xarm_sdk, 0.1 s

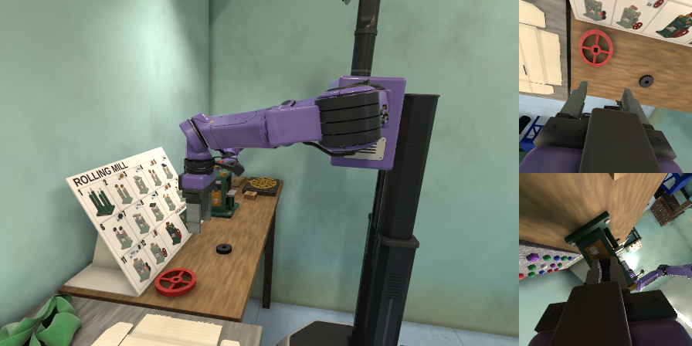R 509 -173 99, -18 86 -47, -93 1 37, 19. L 438 370 155, 0 1 -100, 0 -100 -1, 65. Base. Camera 214 1000 452, 13 -96 -25, -99 -15 4
right.set_servo_cartesian([509.4, -173.4, 98.6, 141.4, 53.2, -123.1])
right.set_gripper_position(173)
left.set_servo_cartesian([437.6, 370.2, 154.9, -179.7, 0.2, -0.1])
left.set_gripper_position(588)
base.move(0.0, 0.0, 0.0)

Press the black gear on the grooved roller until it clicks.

right.set_servo_cartesian([509.0, -171.1, 98.4, 141.3, 53.3, -123.2])
base.move(0.1, 0.0, 0.0)
